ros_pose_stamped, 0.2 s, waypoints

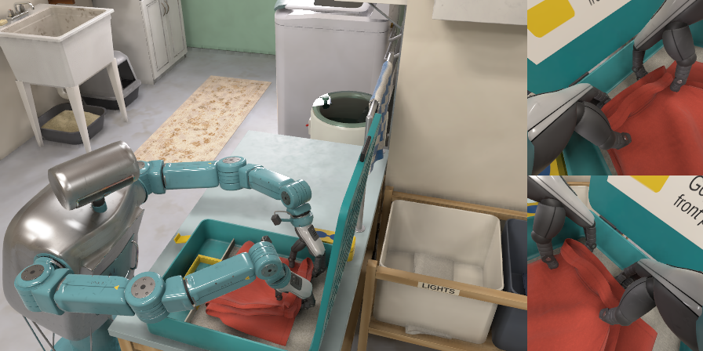R 731 6 842, -29 20 -93, 94 22 -25, 43, tips 15 18 124, 21 76 125, 4 76 125. L 729 122 841, -29 -21 -93, -95 20 25, 43, tips 15 -18 125, 21 -75 125, 4 -76 125. Base. Camera 1000 -873 1893, -29 77 -57, 94 33 -4
right_pose: {position: {x: 0.7314, y: 0.0065, z: 0.8423}, orientation: {x: -0.626, y: -0.758, z: 0.016, w: 0.181}}
right_gripper: {position: 0.0428}
right_thumb: {thumb_x: 0.0148, thumb_y: 0.0178, thumb_z: 0.1244}
right_index: {index_x: 0.0213, index_y: 0.0755, index_z: 0.1252}
right_middle: {middle_x: 0.0039, middle_y: 0.0757, middle_z: 0.1251}
left_pose: {position: {x: 0.7285, y: 0.1216, z: 0.8414}, orientation: {x: 0.631, y: -0.754, z: -0.014, w: 0.183}}
left_gripper: {position: 0.0426}
left_thumb: {thumb_x: 0.0152, thumb_y: -0.0180, thumb_z: 0.1246}
left_index: {index_x: 0.0210, index_y: -0.0754, index_z: 0.1254}
left_middle: {middle_x: 0.0039, middle_y: -0.0758, middle_z: 0.1252}
base: {forward: 0.0000, left: 0.0000, turn_left: 0.000}

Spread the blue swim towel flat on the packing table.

right_pose: {position: {x: 0.7324, y: 0.0072, z: 0.8417}, orientation: {x: -0.626, y: -0.758, z: 0.016, w: 0.181}}
right_gripper: {position: 0.0427}
right_thumb: {thumb_x: 0.0150, thumb_y: 0.0179, thumb_z: 0.1244}
right_index: {index_x: 0.0213, index_y: 0.0754, index_z: 0.1252}
right_middle: {middle_x: 0.0039, middle_y: 0.0758, middle_z: 0.1251}
left_pose: {position: {x: 0.7305, y: 0.1219, z: 0.8404}, orientation: {x: 0.631, y: -0.754, z: -0.014, w: 0.183}}
left_gripper: {position: 0.0428}
left_thumb: {thumb_x: 0.0154, thumb_y: -0.0181, thumb_z: 0.1246}
left_index: {index_x: 0.0211, index_y: -0.0759, index_z: 0.1255}
left_middle: {middle_x: 0.0041, middle_y: -0.0767, middle_z: 0.1257}
